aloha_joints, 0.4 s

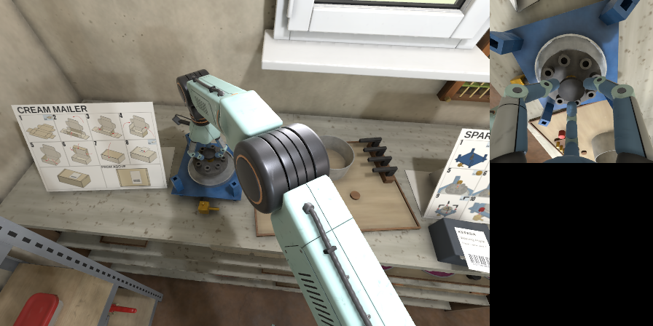R joints -48 59 47 -5 68 80, 456 507 948, 2 1 -100, 86 -50 1, 43, tips 0 -29 144, 26 15 146, -25 15 145. Torso joints 302. Base. Camera 40 235 1545, 56 20 -81, 33 -94 0
[-0.832, 1.032, 0.828, -0.090, 1.194, 1.388, 0.30, 0.000, -0.029, 0.144, 0.026, 0.015, 0.146, -0.025, 0.015, 0.145, 0.302, 0.000, 0.000, 0.000]

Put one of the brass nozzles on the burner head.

[-0.800, 0.863, 1.091, -0.096, 1.090, 1.393, 0.25, 0.000, -0.022, 0.146, 0.018, 0.010, 0.147, -0.017, 0.010, 0.147, 0.302, 0.000, 0.000, 0.000]
